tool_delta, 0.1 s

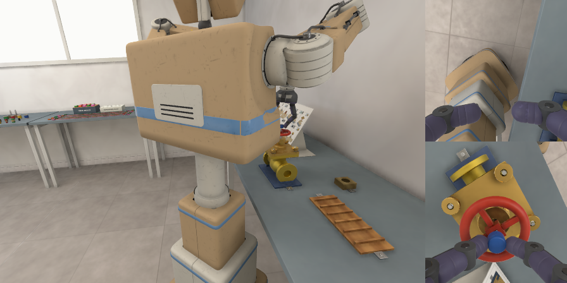R 285 256 895, -6 100 5, -89 -7 46, 14, tips 0 -15 146, 0 16 147. L -18 187 1068, 0 100 0, 95 0 32, 25, tips 0 21 130, 0 -20 131. Base. Camera 504, -2 34 94, 100 5 0

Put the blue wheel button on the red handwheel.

R500499504500500500486t500504499i500494498 L500500500500500500501t500500500i500501500 B500500500
